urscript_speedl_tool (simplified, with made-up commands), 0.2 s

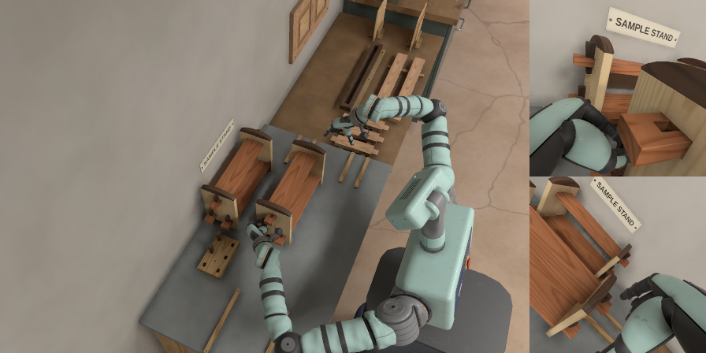R 226 1271 1123, 0 100 0, -91 0 42, 60, tips 12 -10 103, 13 89 104, 5 36 62. L -44 1436 885, 38 52 76, 90 -1 -44, 0, tips 13 -30 104, 13 -48 105, 5 -37 55. Base. Camera 2363, -2 80 60, 100 3 0

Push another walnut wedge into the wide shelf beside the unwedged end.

right: speedl(in_tool([0.000, 0.000, 0.000, 0.00, 0.00, 0.00]), a=5)
right: rq_move(65)
right: set_thumb([0.000, 0.000, 0.000])
right: set_index([0.000, 0.000, 0.000])
right: set_middle([0.000, 0.000, 0.000])
left: speedl(in_tool([-0.019, 0.000, 0.011, 0.00, 0.00, 0.00]), a=5)
left: rq_move(255)
left: set_thumb([0.000, 0.000, 0.000])
left: set_index([0.000, 0.000, 0.000])
left: set_middle([0.000, 0.000, 0.000])
set_base([0.000, 0.000, 0.00])
